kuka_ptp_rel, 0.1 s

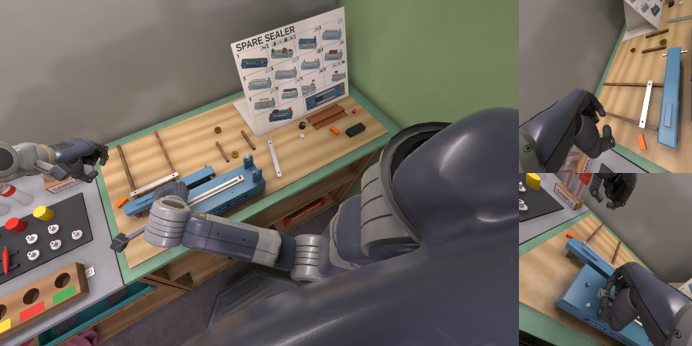R joints -48 12 -4 97 -31 -85 46, 407 41 73, 3 -7 -100, 100 1 3, 3, tips 18 34 106, 18 58 108, 6 45 62, -10 42 56, -22 42 51. L joints 46 71 -90 76 83 -50 -19, 583 171 136, 0 0 -100, -71 71 0, 8, tips 17 -30 106, 18 -63 107, 7 -43 74, -10 -40 66, -21 -39 59. Torso joints 619. Base. Head -30 60. Camera 91 -31 683, 43 -25 -87, -50 -87 0

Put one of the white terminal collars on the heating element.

R: GRIP(4.4)
R: SET_thumb({thumb_x 0.1, thumb_y -1.6, thumb_z 0.1})
R: SET_index({index_x -0.1, index_y 1.6, index_z 0.2})
